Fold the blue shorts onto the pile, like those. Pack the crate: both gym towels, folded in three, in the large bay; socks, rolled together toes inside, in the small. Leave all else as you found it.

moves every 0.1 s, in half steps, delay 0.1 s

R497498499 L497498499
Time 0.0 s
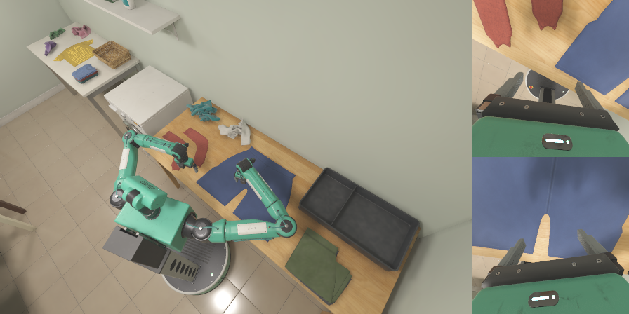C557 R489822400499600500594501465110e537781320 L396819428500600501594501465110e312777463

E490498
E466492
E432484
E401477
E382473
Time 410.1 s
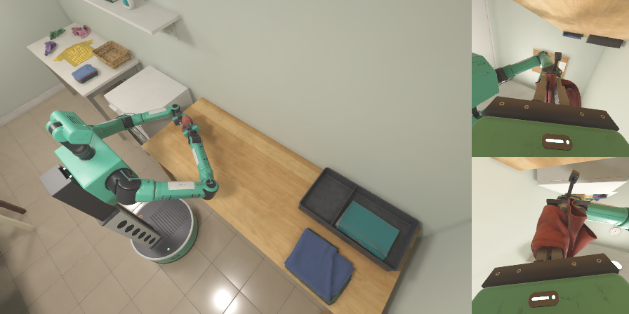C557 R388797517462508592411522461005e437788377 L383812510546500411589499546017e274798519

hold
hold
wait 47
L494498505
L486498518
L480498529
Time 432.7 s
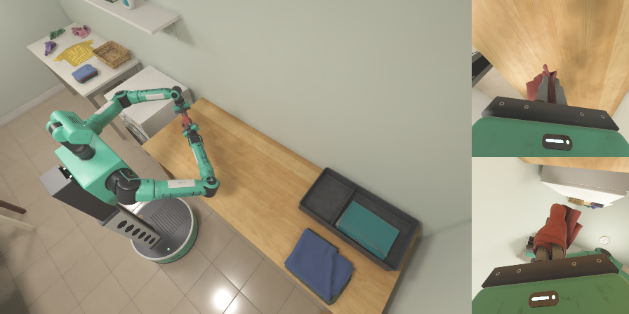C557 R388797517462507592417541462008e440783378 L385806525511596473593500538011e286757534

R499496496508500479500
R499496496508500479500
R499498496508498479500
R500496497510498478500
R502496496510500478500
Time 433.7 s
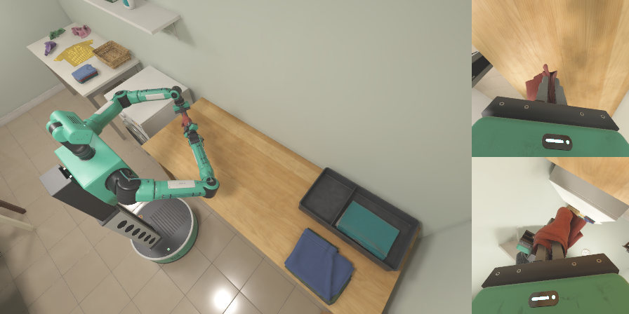C557 R388797517462508592434568467008e439784378 L385806525511596473593500538011e286756534

R499498496500500500504
hold
hold
hold
R497496497
hold
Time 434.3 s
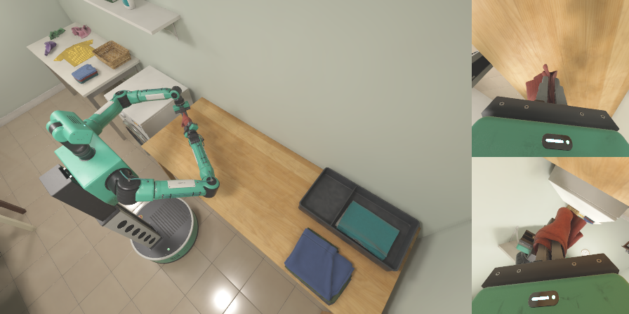C557 R388797517462508592434568467006e439783378 L385806525511596473593500538011e286757534

hold
hold
R500498497503500495500 L497500503
R499498496505500490500 L495500507
R497496497506500489500 L494500508
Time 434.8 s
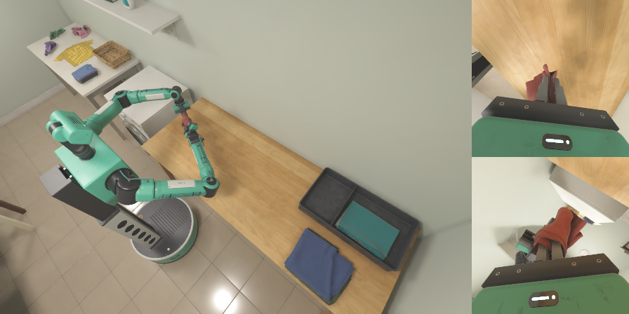C557 R388797517462508592436570468006e439783378 L385806525511596473593500538011e286757534

R497496497505500490500 L494498505
R497498497503500489500 L494498505
R499498496503500489500 L495500507
R497498497505500490500 L495500507
R497498497506500489500 L496498504
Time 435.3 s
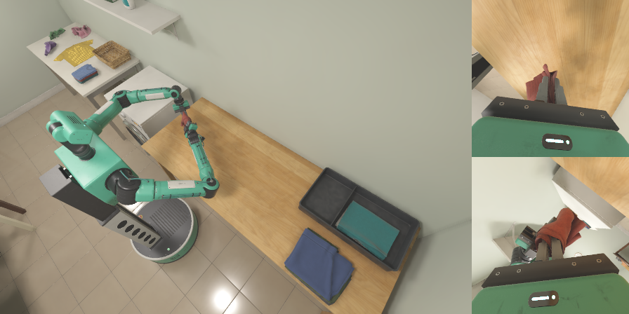C557 R388797517462508592444577470006e439785378 L384806527511596473593500538011e285757535

R497498497506498489500 L496498504
R497496497503498489500 L497498505
R499498499503500489500 L495498507
R497498497505500490500 L496498504
L497498503
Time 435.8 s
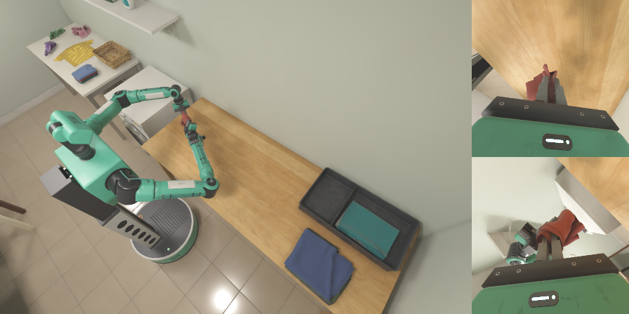C557 R388797517462507592452584474006e439785378 L383806529511596473593500538011e284757535

hold
hold
hold
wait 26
R497498497495500512500 L497498500
R497498497489502526500
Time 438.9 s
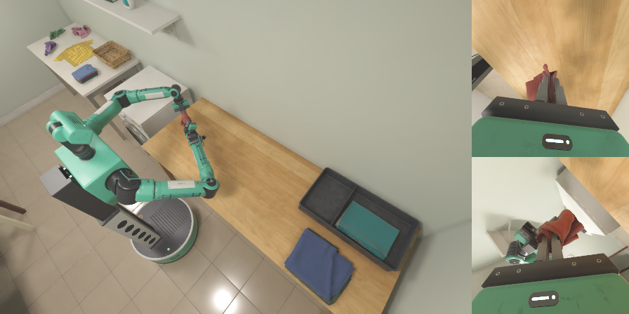C557 R388797517462507592452584474006e439785378 L383806530511596473593500538011e284757535

R499498499487504530500 L496498501
R496498498487502530500 L497498503
R497496497488502532500 L497498503
R499496499490504531500
R497498497488504529500 L497498500
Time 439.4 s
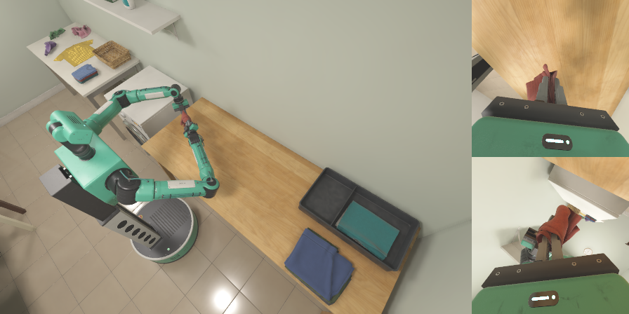C557 R388797517462507592430563466006e439784378 L382806531511596473593500538011e284757535

R497498497487502530500 L497498503
R497496497488502532500 L497498503
R499498499488502529500 L496498504
R495500497492502518500 L494500508
L492500515
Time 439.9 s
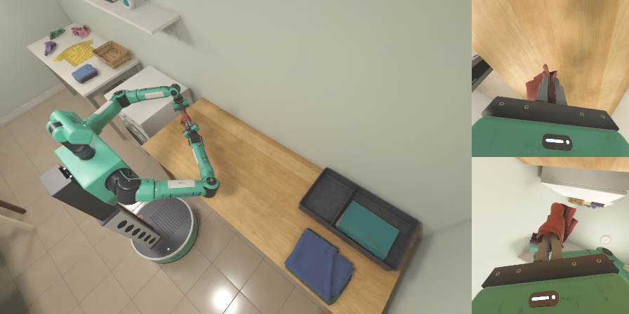C557 R389797517462508592415537462006e439783378 L382806532511596473593500538011e283757535

L490498519
L489498521
L489500521
L490500519
L490498519
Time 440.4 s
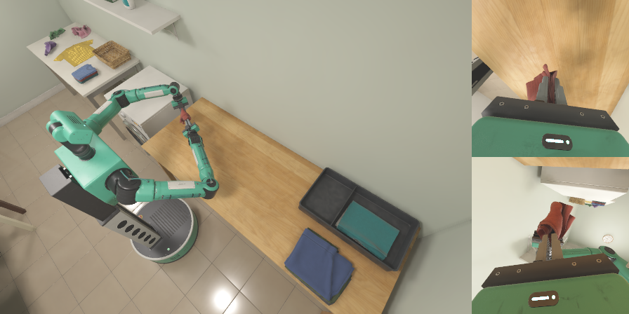C557 R388797517462508592415536462006e438786377 L379807538511596473593500538011e282757535

L490498519
L490498519
L490500519
L490500519
L489500518
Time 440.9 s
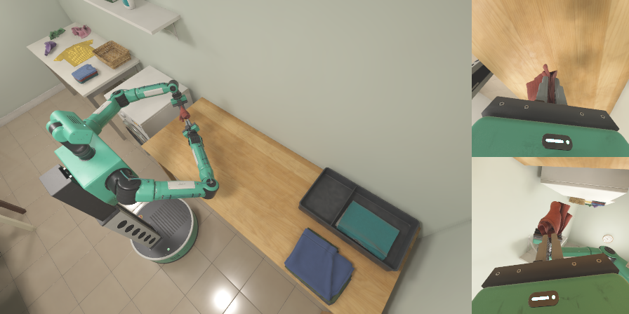C557 R388797517462508592415536462006e438786377 L377807544511596473593500538011e281757536

L489498518
L489498518
L494498511
hold
hold
